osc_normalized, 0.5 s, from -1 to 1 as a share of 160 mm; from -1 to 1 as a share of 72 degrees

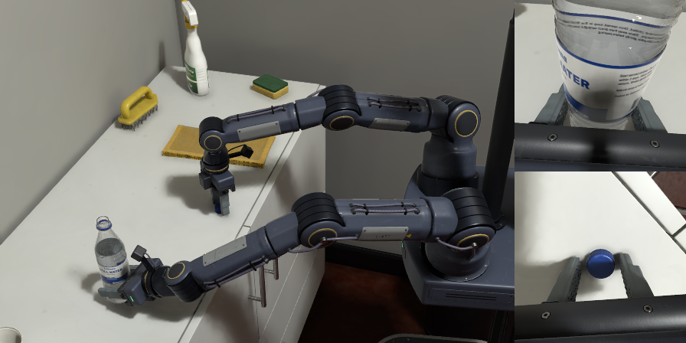R 653 8 17, 0 0 -100, -60 80 0, 45. L 839 329 37, 88 -28 -38, -31 -95 0, 63. Camera 271 1409 1192, 16 -79 -60, -99 -16 -5

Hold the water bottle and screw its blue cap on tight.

[-0.002, -0.002, 0.000, 0.000, 0.000, 0.000, 0.46, 0.000, 0.000, 0.000, 0.000, 0.000, 0.000, -0.09]
